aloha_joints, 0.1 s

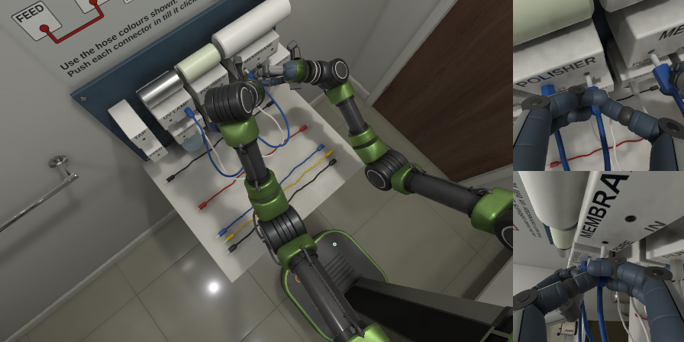R joints 3 35 84 106 -60 85, 776 -57 324, 63 76 -17, 19 -36 -91, 0, tips 0 -8 127, 12 -2 128, -12 14 132. L joints -11 57 83 38 -107 84, 776 21 322, 64 -8 -77, -36 -91 -20, 0, tips 0 10 130, 12 1 128, -12 -14 130. Torso joints 557. Base. Camera 417 254 991, 20 -20 -96, -65 -76 2
[-0.200, 0.989, 1.440, 0.660, -1.864, 1.470, 0.00, 0.000, 0.010, 0.130, 0.012, 0.001, 0.128, -0.012, -0.014, 0.130, 0.053, 0.618, 1.462, 1.858, -1.045, 1.481, 0.00, 0.000, -0.008, 0.127, 0.012, -0.002, 0.128, -0.012, 0.014, 0.132, 0.557, 0.000, 0.000, 0.000]

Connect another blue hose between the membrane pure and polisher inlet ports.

[-0.197, 0.999, 1.418, 0.660, -1.854, 1.462, 0.00, 0.000, 0.004, 0.127, 0.012, 0.001, 0.127, -0.012, -0.001, 0.122, 0.052, 0.630, 1.441, 1.864, -1.046, 1.470, 0.00, 0.000, -0.002, 0.124, 0.012, -0.005, 0.127, -0.012, 0.004, 0.127, 0.557, 0.000, 0.000, 0.000]
